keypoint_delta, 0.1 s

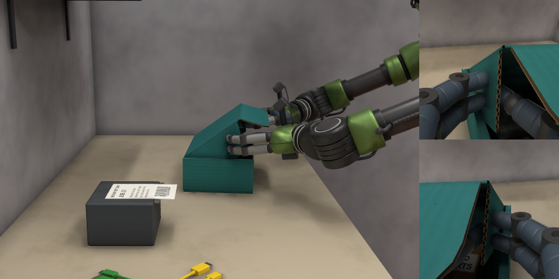R 75 254 1251, -98 17 -9, -10 0 100, 0, tips 0 -8 144, 12 10 146, -12 7 145. L 53 252 1045, -91 16 39, 40 0 92, 0, tips 0 8 145, 12 -8 146, -12 -8 146. Base. Camera 363, 0 23 97, 100 0 0

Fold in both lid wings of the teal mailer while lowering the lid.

R500506500501498497500498497t500506497i500489496m500496498 L500507501500500502500500502t500492496i500509497m500508497 B500500500
